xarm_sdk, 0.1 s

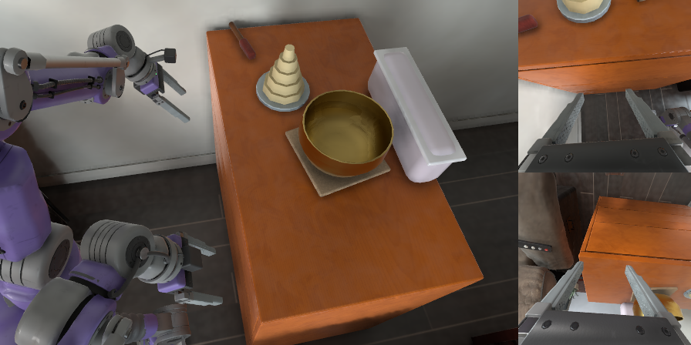R 239 86 343, 47 -1 -88, 0 100 0, 80. L 224 550 277, 50 0 -87, 0 -100 0, 80. Camera 250 -98 1041, 15 47 -87, 98 -19 6
right.set_servo_cartesian([239.4, 86.3, 343.4, -179.7, 27.9, 179.9])
right.set_gripper_position(850)
left.set_servo_cartesian([223.9, 549.5, 277.5, -180.0, -30.1, 0.2])
left.set_gripper_position(848)

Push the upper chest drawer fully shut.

right.set_servo_cartesian([239.7, 86.5, 343.4, -179.7, 27.9, 179.9])
left.set_servo_cartesian([219.7, 549.3, 284.5, -180.0, -30.1, 0.3])
